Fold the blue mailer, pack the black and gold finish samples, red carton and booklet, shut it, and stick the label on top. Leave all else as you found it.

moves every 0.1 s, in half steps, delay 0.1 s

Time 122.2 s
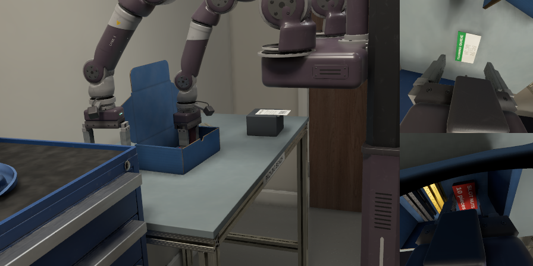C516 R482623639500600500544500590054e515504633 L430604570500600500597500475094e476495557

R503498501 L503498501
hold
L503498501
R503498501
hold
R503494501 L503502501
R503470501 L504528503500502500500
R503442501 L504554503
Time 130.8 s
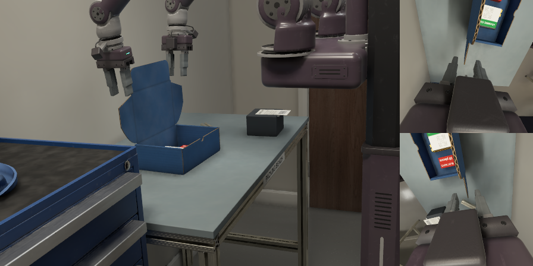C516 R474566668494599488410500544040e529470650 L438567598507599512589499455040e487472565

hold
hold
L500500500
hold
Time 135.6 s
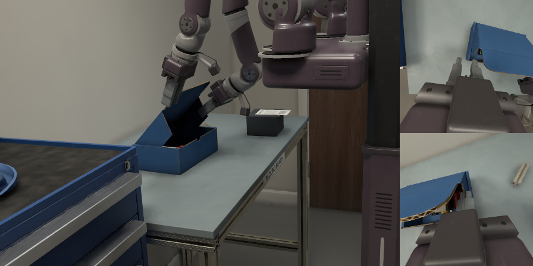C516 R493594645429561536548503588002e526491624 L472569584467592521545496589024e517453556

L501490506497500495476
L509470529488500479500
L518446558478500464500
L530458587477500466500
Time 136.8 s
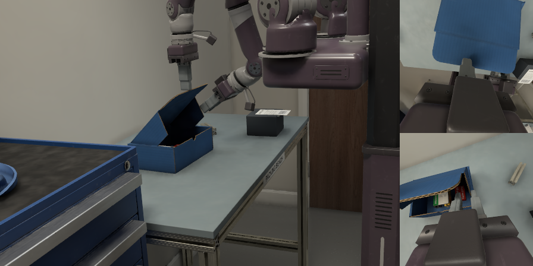C516 R499587642429561535547504588024e529484622 L483569614500600500544500590000e513459578

R540488580485496459500
R512506596480494450500
R483512586478494449500 L503504501
R446516563476498449500 L516520492
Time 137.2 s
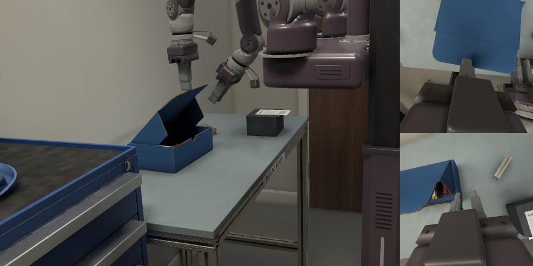C516 R502587660453585522544501590024e536469644 L483569614500600500544500590000e513460577

R418516541477500451526 L532540483
R404516521479500457500 L544560477
R400516508482500462500 L552574473
R400516494485500469500 L550580474
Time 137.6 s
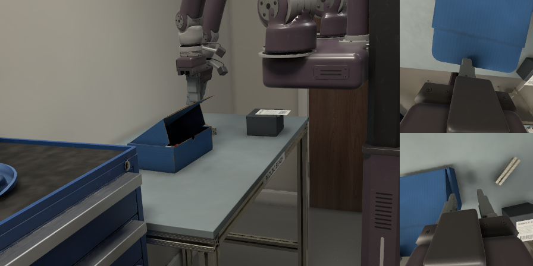C516 R481591667484598508544500590050e526476648 L492582610500600500544500590000e514464580

R398516477487500477540e467546496 L543582478e511562508
R404516457490500487540 L533578482
R415520437489500496515 L526568485500500500500
R425522416489498510500 L517556490
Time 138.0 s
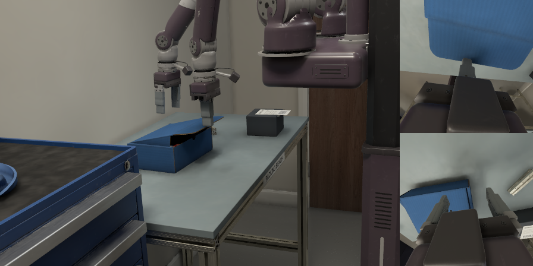C516 R460595659495600499544503590094e514493644 L499599607500600500544500590000e515477584

R438526406489498519500 L512544492
R458542420493500517500 L509524496
R476558445494500512500
R493564470 L502500499
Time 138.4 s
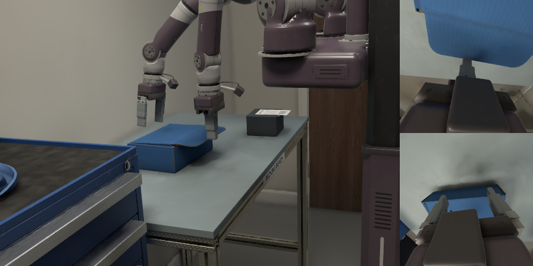C516 R449604643486599493543512590094e511503636 L501605606500600500544500590000e514481586

R502558490
R504536498e507544501 Le496502502
hold
L502498499
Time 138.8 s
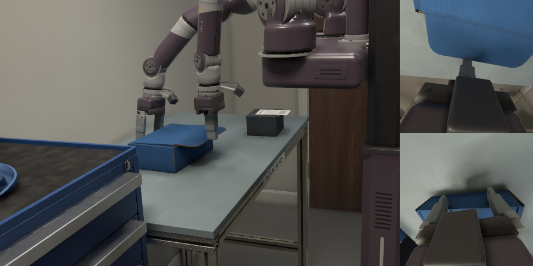C516 R449612642485599493542513590094e511512636 L501606606500600500544500590000e514482586

hold
hold
hold
R507500506495500494500 L502524504500502500500
R510500511491502486500 L502548508
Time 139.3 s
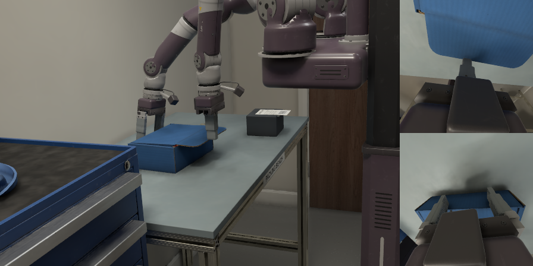C516 R449612642485599492542514590094e511513636 L501606606500600500544500590000e513483587

R512498506493502486500 L506556504
R513498498496500491500 L511554499
R509498496498500496500 L510552498
L504546498
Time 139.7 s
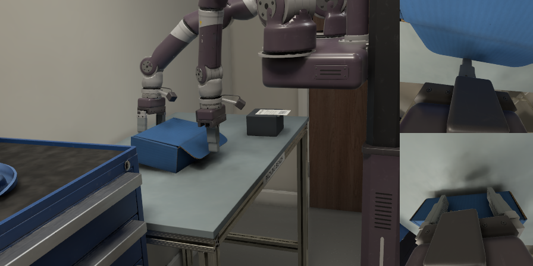C516 R451612643493599488544514589094e511516638 L502618606500600500545500589000e512494590

L495528503
L487508506
L482490509
R505498497 L479474512
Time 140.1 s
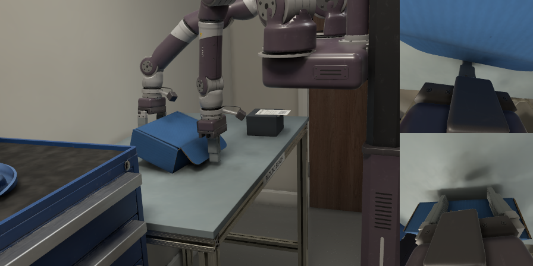C516 R451612643493599488544514588094e511516638 L501623606501600499545500589000e511498590

L475456516
L473446517
L474444515
L476446514
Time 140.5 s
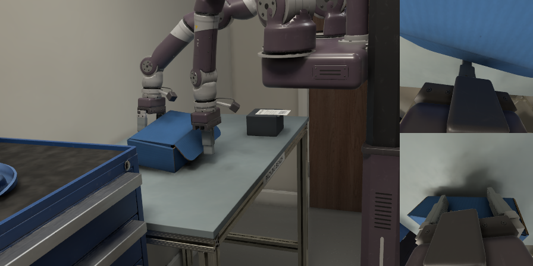C516 R451612643493599488545514588094e511516638 L496615609501600499545500590000e510490589

L477450513
L477460513501502502500
L476474514
L472486516
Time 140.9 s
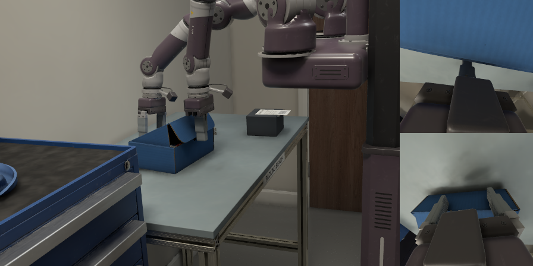C516 R451612643493599488545514588094e511516638 L492606611500600500545500589000e509485587

L476496514
L481502511
L489510505
L496516502
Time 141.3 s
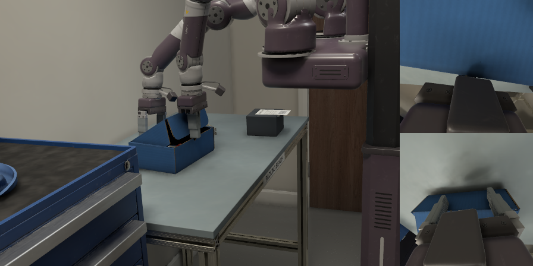C516 R451612643493599488545514588094e511516638 L487606614500600500545500589000e507487588

L500512500
hold
hold
L499498498
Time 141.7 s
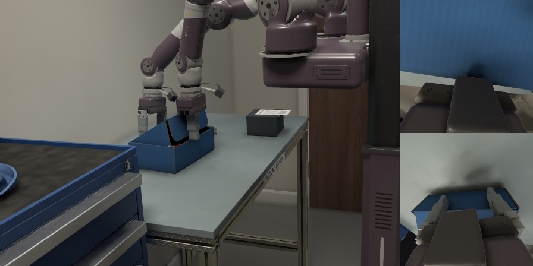C516 R452612643493599488545514588094e511517638 L487607614500600500545500589000e507487588

L497484495
L496470495
L497460499
L498458501
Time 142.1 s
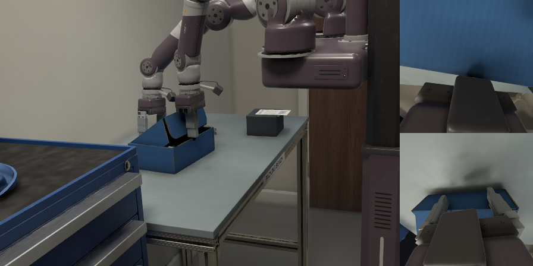C516 R451613643494599488545514588094e511516638 L486603614500600500545500589000e508483586

L498458501
L496460502
L500462500
L512458492
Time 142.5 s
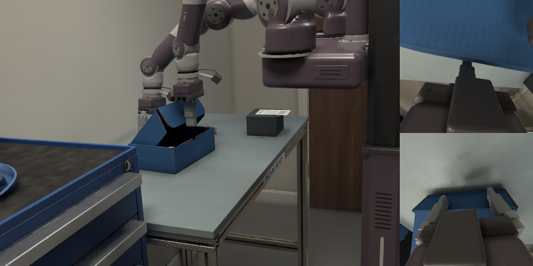C516 R452612643494599488545514588094e511516638 L485595614500600500545500589000e509477584

L524454486
L530454484
L532458483
L539468479
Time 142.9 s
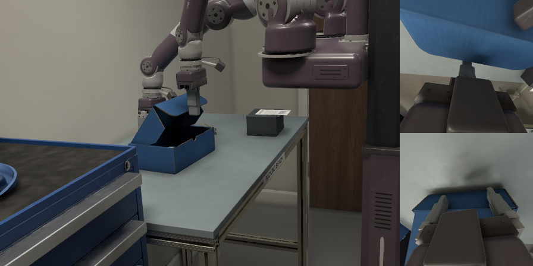C516 R452612643494599488545514588094e511516638 L490585611500600500545500589000e514468580

L544480477
L532490483
hold
hold
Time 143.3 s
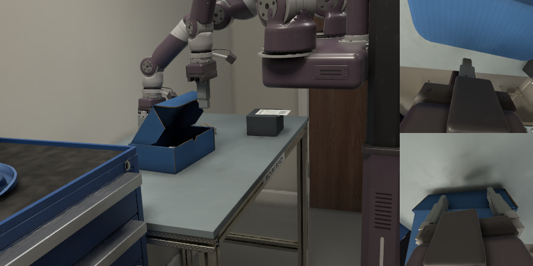C516 R452612643494599488545514588094e511516638 L497582608500600500545500589000e518464578

hold
L502512499513502509500
L501526497527504520500
L502534495534504526500
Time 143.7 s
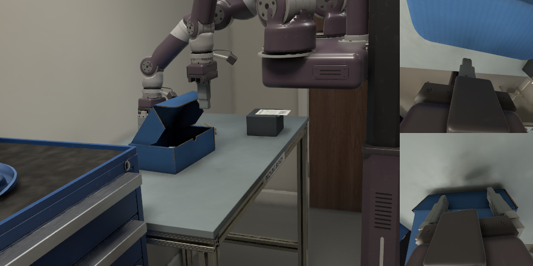C516 R452612643494599488545514588094e511516638 L496584608495600507546496589000e519465576

L501538497538506529500
L500540500538506537500
L496540500536506547500
L486536502526500550500
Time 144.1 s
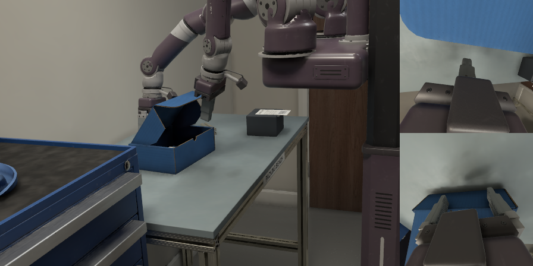C516 R452612643494599488545514588094e511516638 L496593608473590534552485584000e521474576

L476530509513492547500
L468528513504486545500
L464528517499482540500
L462526518499486529500
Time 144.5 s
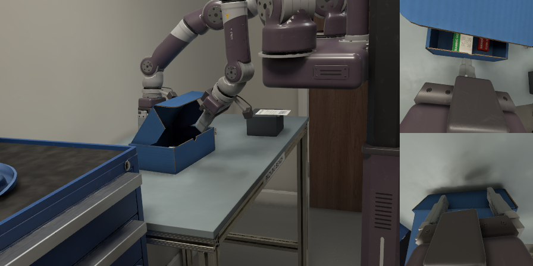C516 R452612643494599488545514588094e511516638 L490600611443573538551495586000e526490586

L461522521
L461524521498498501500
L458532520497500493500
L458542520496500491500
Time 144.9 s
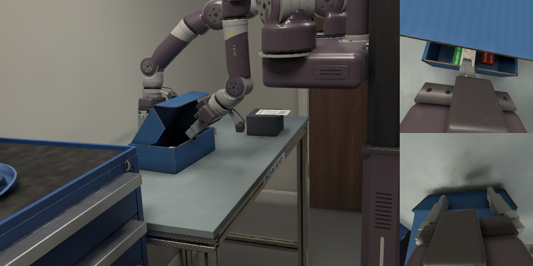C516 R451612643492599488545514588094e511516638 L482604615435568534547500588000e522496588

R498500501500500500500 L498500501500500500510
L494502505501500502505
hold
L502502499
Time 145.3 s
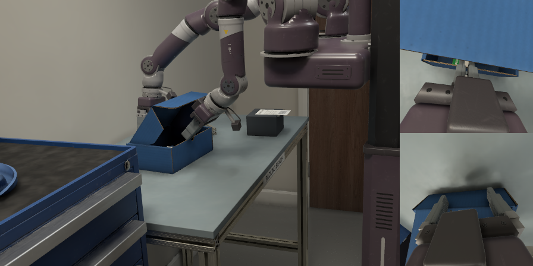C516 R450612644491599489546514588094e511517638 L481605616437570534547500588002e521495588

hold
hold
R505498497 L499498498
L501490493503502505500
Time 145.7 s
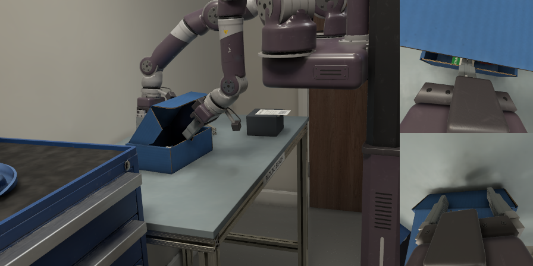C516 R450612644492599489546514588094e511517638 L481605616437570534547500588000e522495588

L502480490506502513500
L499480494508500516500
L494484501509500520500
L486494507509500518500
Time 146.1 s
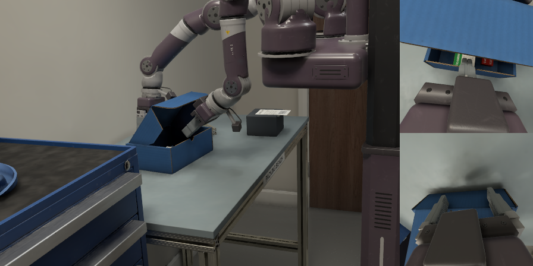C516 R450612644492599489545514588094e511516638 L480601615431562537548500588000e524497588

R502498499 L479502512509500514500
L474510515
L472518516
L471524514497500493500
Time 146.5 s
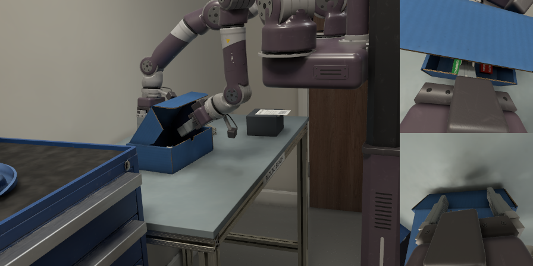C516 R451612644492599489545514588094e511516638 L475603618426554540548500588000e521503588

L473526513491500486500
L477528513490500483500
L479530512491500480500
L485528510491500482500
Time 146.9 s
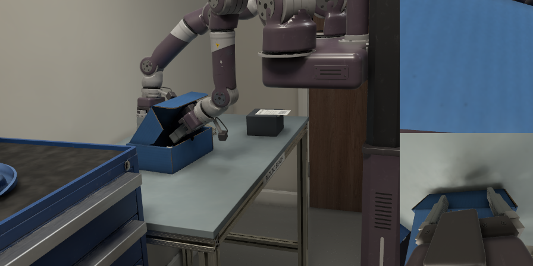C516 R450612644492599489545514588094e511516638 L469609621432564536548500588000e515504588

L489522505494500487500
L495516503497502493500
L500512500
L500508500500500500500
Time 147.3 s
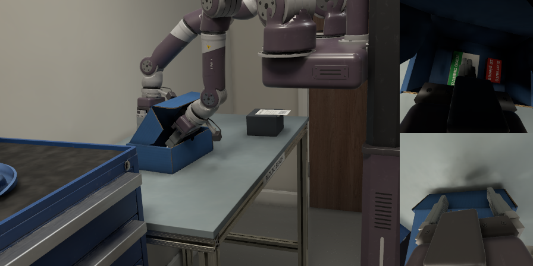C516 R450612644492599489545514588094e511516638 L467614622438571534548500588000e512506588

L502506499
hold
hold
L495506503
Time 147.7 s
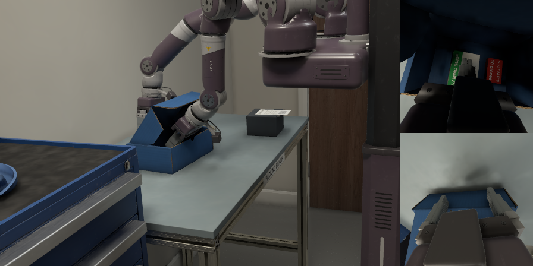C516 R451612644492599489545514588094e511516638 L467615622437570534548500588000e512506589

L487506506
L484506508
L482506509
L480506509
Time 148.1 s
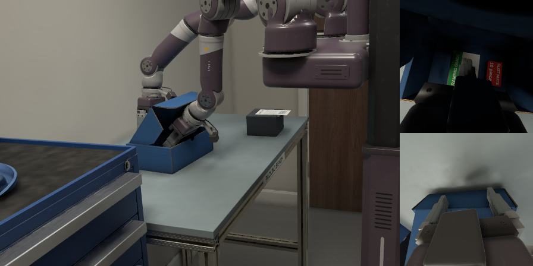C516 R451612644492599489545514588094e511516638 L464615624437570534548500588000e511507589

L481506507
L486506504
hold
hold
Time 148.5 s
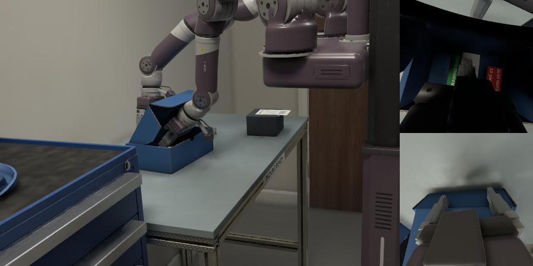C516 R450611644494599488546514588094e511518638 L461615625438570534548500588000e509508589

hold
L502500499
L508492498500502500500
L521478492503502505500
L533466485507500510500
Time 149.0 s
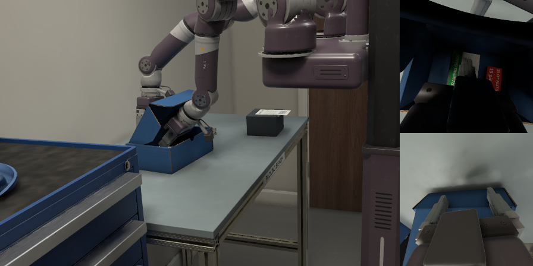C516 R451611644494599488546514588094e511517638 L462614625438570535549500587000e511506588

L542462476510500515500
L547460473509500520500
L549460472509500520500
L549460472508500516500
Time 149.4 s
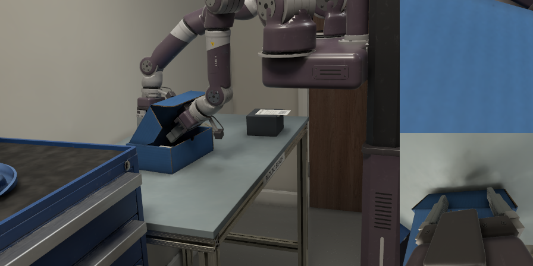C516 R451612644492599488545514588094e511516638 L471606620430560539549500587000e518502588

L553464468
L557470466500498500500
L555474467494498487500
L552472471488502475500
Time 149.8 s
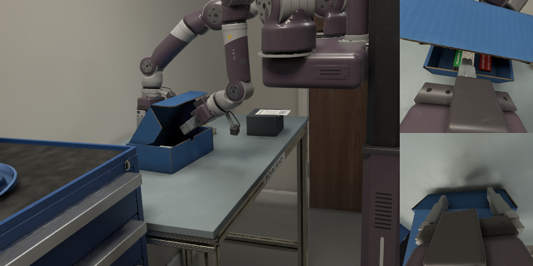C516 R451612644492599488545514588094e511516638 L482599614428557540549500587000e526494587

L552464473490514451500
L550450474492524431500
L535432477478514426500
L519420484463500436500
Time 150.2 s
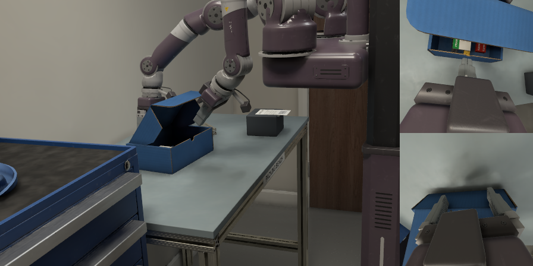C516 R451612644492599489545514588094e511516638 L493589609461583540556486582000e522469573

L507424492458496454500
L502436495460496468500
L501444497464494475500
L490454507470496479500
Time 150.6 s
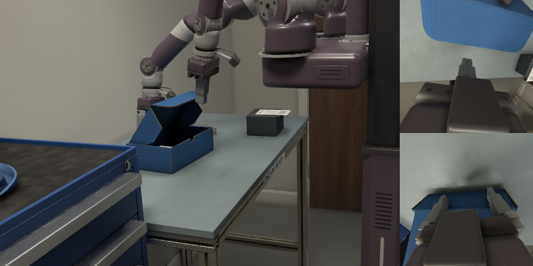C516 R450612644492599489545514588094e511516638 L493574608489599513550494587000e521457571

L468468517479498483500
L455484526489500490500
L453496527
L467500518
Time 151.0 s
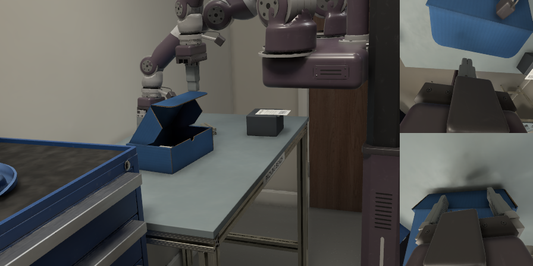C516 R450612644492599489545514588094e511516638 L486569612500600500549500587000e515460576

L487500506
hold
hold
R504498498 L502502499
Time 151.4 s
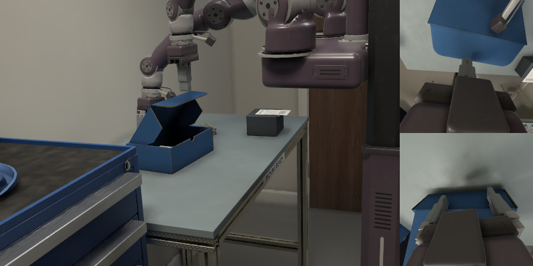C516 R451612644492599489545514588094e511516638 L483569613500600500549500587000e514461576

R508500498499502498500 L500522500
R514502496498504496500 L499542498
R512502497498504496500 L505546496
L508540494
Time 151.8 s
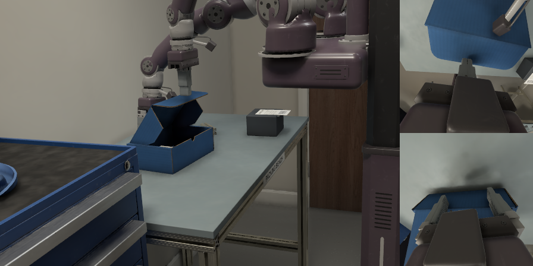C516 R452612643493599488547514587094e511516638 L483576613500600500549501587000e512465579

L512542492
R504498498 L509544496
L504544498
L496544502
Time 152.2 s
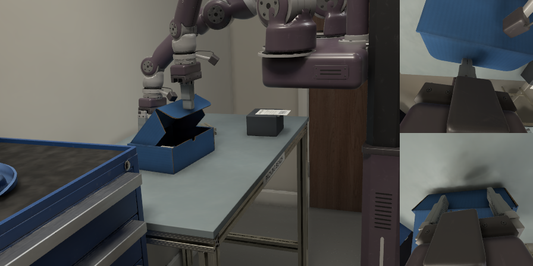C516 R452612643494599488548514587094e511516638 L484585612500600500549501587000e510471582

L489540505
L485534510
L481526511
L481522511
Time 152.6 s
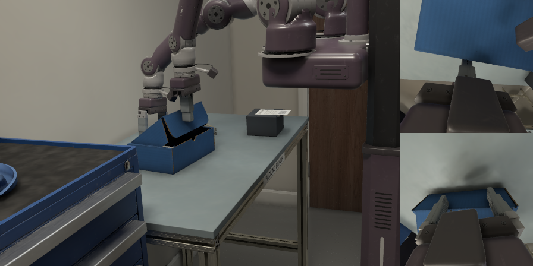C516 R452612643493599488548514587094e511516638 L482594614500600499549501587000e506478584

L487526506
L495534503
L502536499
L504532498
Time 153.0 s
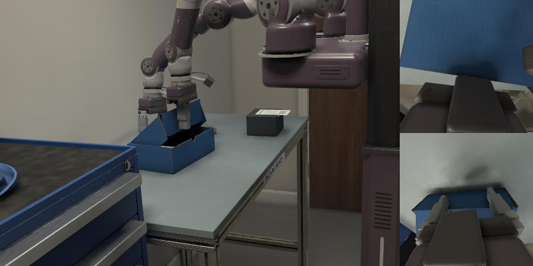C516 R452612643494599488548514587094e511516638 L480601615500600499549501587000e504485586

L504526498
L504520498
L502514499
L500510500
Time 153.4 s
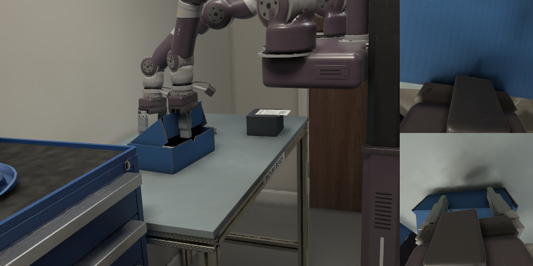C516 R452612643493599488548514587094e511516638 L481606614499600500549500587000e504488587

L498506501
hold
hold
L500498500
L504494498
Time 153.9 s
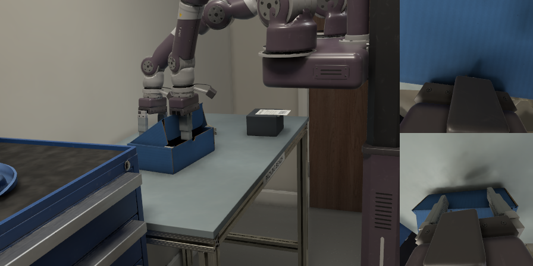C516 R452612643493599488548514587094e511516638 L481607614499600500549500587000e504488587

L508492494
R506494499500500500466 L514494491
R508462507502500499500 L512502492
R513428514504500498460 L505506497
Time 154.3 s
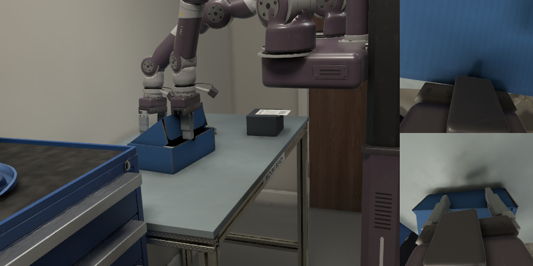C516 R453609644494599488548513587060e511512638 L483607613499600500549500587000e505487587

R536418516504500498460 L502504499
R561426516505500496460
R584450504506500495480
R592480494506500495500
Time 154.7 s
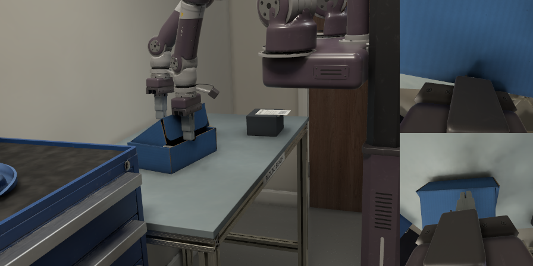C516 R465595646495600492548509587000e516489639 L483607613499600500549500587000e505488587

R566506491
R530522493
R511524495 L506494495
R509524496 L514486491
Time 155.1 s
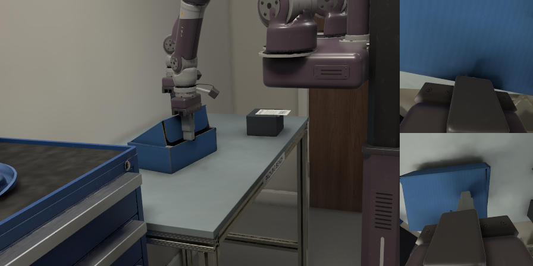C516 R473598645497600493549507587000e517486638 L483607613500600500549500587000e505487587

R509522496 L522478490
R511524495 L525476482
R509524496 L509468463
R507522497 L487458444
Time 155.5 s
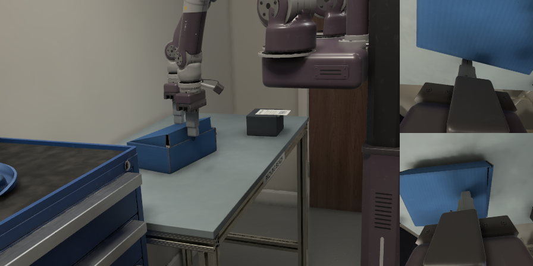C516 R475602644497600493549507587000e517489638 L487602608499600500549500587000e507481584

R505522497 L463448445
R504520498 L443446459499502498500
R502512499 L420454496
L406464531
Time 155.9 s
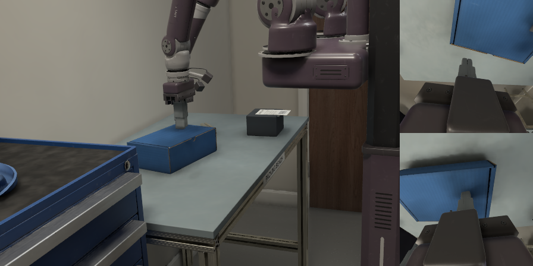C516 R475606644497600493549507587000e516492638 L474591601500600501549500587000e502474576

R502504499 L410472543
L427480537
L459488522
L487494506
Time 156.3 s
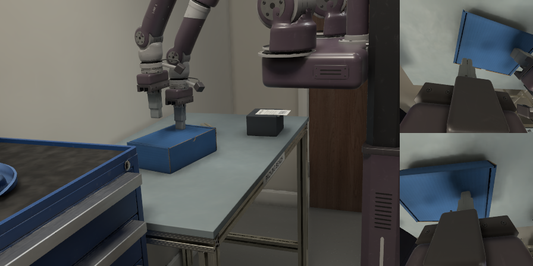C516 R475606644497600493549507587000e516492638 L459587608500600500549500587000e496478578

hold
L502498499
R502498499500500500535
R507476501502496499500
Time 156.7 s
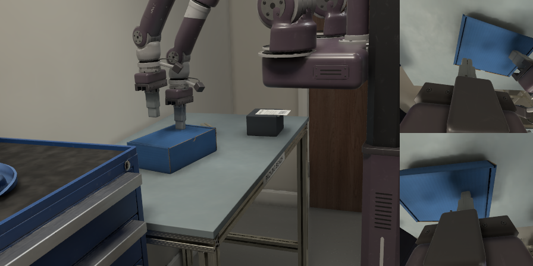C516 R475606644497600494548507587009e516492638 L458587608500600500549500587000e496478578

R520452506503492501500
R556448515508478503500
R592460525513464505500
R608468531514456507500
